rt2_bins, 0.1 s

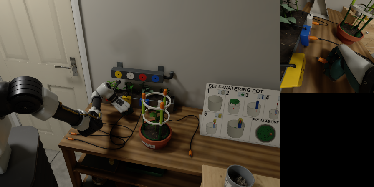R 359 -616 26, 18 -28 -94, -83 -56 1, 0, tips 18 35 106, 19 53 108, 6 44 64, -10 42 58, -21 41 52. Base. Camera -618 -363 823, 80 -27 -54, -33 -95 0

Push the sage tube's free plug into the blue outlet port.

0 125 124 143 128 132 134 255 128 128 128 128 128 128 128 129 128 128 128 128 128 128 128 128 128 128
